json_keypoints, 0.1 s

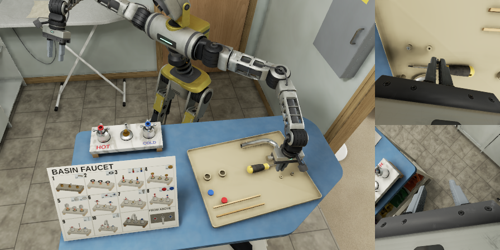R 498 -318 297, 46 12 -88, 24 -97 0, 52. L 186 713 74, 0 1 -100, 72 -70 0, 7. Base. Camera 922 748 1040, -52 -38 -76, -63 77 5
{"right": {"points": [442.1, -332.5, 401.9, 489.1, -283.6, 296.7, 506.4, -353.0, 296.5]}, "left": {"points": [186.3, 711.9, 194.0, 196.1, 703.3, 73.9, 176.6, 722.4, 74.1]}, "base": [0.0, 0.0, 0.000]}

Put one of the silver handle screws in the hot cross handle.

{"right": {"points": [442.2, -332.8, 401.6, 489.3, -283.8, 296.4, 506.6, -353.3, 296.1]}, "left": {"points": [209.5, 670.1, 207.0, 216.1, 662.8, 87.0, 201.8, 677.5, 87.0]}}
